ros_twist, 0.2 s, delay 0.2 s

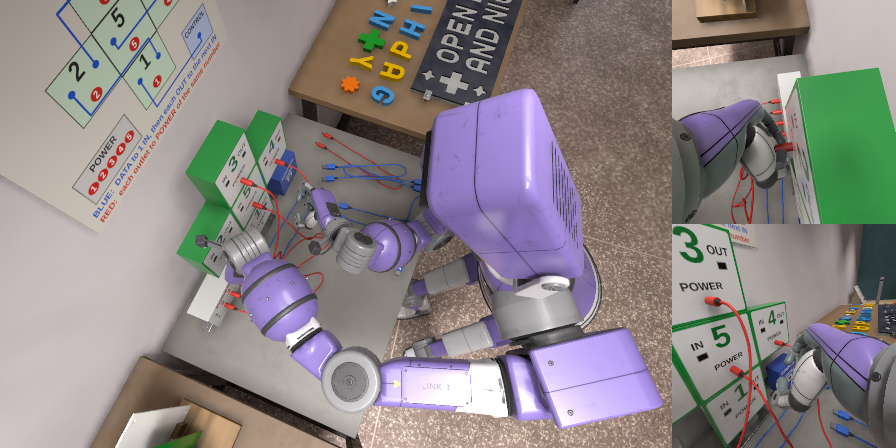R 398 -280 208, 62 -37 -69, -27 -93 26, 12, tips 17 28 106, 18 66 108, 6 44 74, -10 40 66. L 559 -208 191, 7 -73 -68, -31 -67 68, 0, tips 14 -35 106, 18 -57 108, 6 -45 63, -11 -43 56. Base. Camera 384 115 1094, -7 -35 -93, -98 22 -1

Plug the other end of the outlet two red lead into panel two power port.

right_twist: {linear: {x: 0.000, y: 0.000, z: 0.000}, angular: {x: 0.00, y: 0.00, z: 0.00}}
right_gripper: {position: 0.012}
right_thumb: {thumb_x: 0.000, thumb_y: 0.000, thumb_z: 0.000}
right_index: {index_x: 0.000, index_y: 0.000, index_z: 0.000}
right_middle: {middle_x: 0.000, middle_y: 0.000, middle_z: 0.000}
right_ring: {ring_x: 0.000, ring_y: 0.000, ring_z: 0.000}
left_twist: {linear: {x: -0.008, y: 0.006, z: -0.002}, angular: {x: -0.03, y: -0.03, z: -0.04}}
left_gripper: {position: 0.000}
left_thumb: {thumb_x: 0.000, thumb_y: 0.000, thumb_z: 0.000}
left_index: {index_x: 0.000, index_y: 0.000, index_z: 0.000}
left_middle: {middle_x: 0.000, middle_y: 0.000, middle_z: 0.000}
left_ring: {ring_x: 0.000, ring_y: 0.000, ring_z: 0.000}
cmd_vel: {linear: {x: 0.000, y: 0.000}, angular: {z: 0.00}}
